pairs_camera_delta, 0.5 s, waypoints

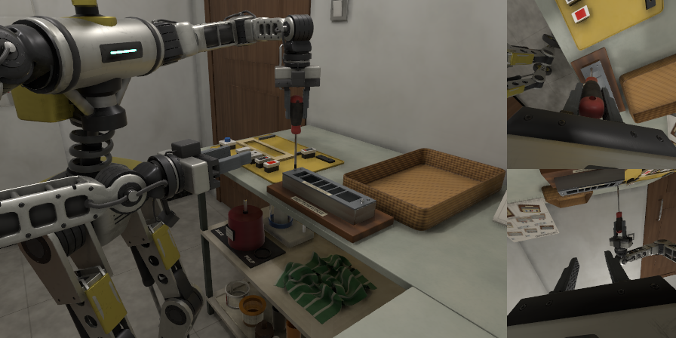R -35 -25 645, 74 -26 62, -67 -22 71, 48. L 112 -145 947, 3 93 37, 100 -1 -5, 33. Base. Camera 1246, -2 -93 -37

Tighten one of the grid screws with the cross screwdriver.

R: position x=+0 y=+0 z=+0 rotation rx=+0.0 ry=+0.0 rz=+0.1 | L: position x=+0 y=+3 z=+1 rotation rx=+1.2 ry=+53.0 rz=+21.8 grip=-33 | base forward=+0 left=+0 turn_left=+0.0
